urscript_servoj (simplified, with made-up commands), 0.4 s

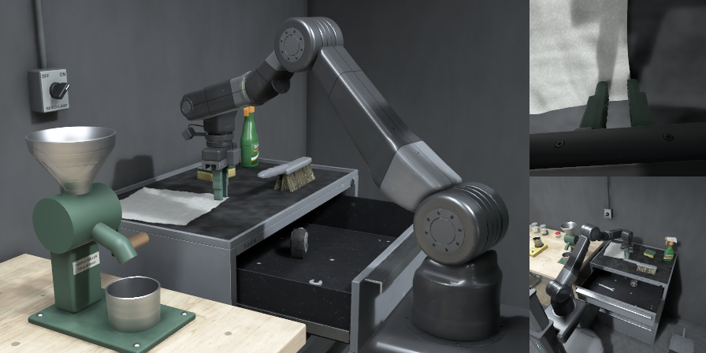R joints 15 56 49 0 74 -24, 688 -230 175, 0 0 -100, 17 -99 0, 20. Torso joints 485. Camera -150 1022 598, 48 -84 -25, -87 -49 -1
servoj([0.2542, 0.9843, 0.8627, 0.0007, 1.2925, -0.4275])
rq_move(209)
set_torso([0.485])

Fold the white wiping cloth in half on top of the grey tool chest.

servoj([0.2539, 0.9882, 0.8608, 0.0010, 1.2915, -0.4272])
rq_move(216)
